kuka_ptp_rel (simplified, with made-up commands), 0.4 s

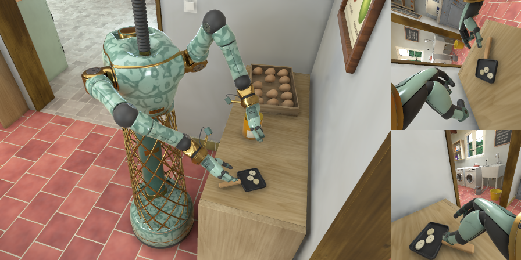R joints 95 -7 48 82 9 38 7, 469 148 76, 14 79 -60, 98 -17 0, 26, tips 13 13 105, 13 65 106, 5 37 62. L joints 151 -1 -22 129 -39 29 -10, 418 285 152, 24 44 -87, -88 47 0, 21, tips 13 -16 90, 14 -63 91, 5 -37 62. Torso joints 729. Camera 973 -231 841, -67 31 -68, 42 91 0

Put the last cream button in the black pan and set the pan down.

R: PTP_REL {A1 6.11, A2 7.22, A3 -0.12, A4 9.16, A5 -0.51, A6 -0.35, A7 0.26}
L: PTP_REL {A1 -0.12, A2 0.52, A3 -0.24, A4 -0.20, A5 -0.38, A6 0.06, A7 -0.08}
L: GRIP(21.5)
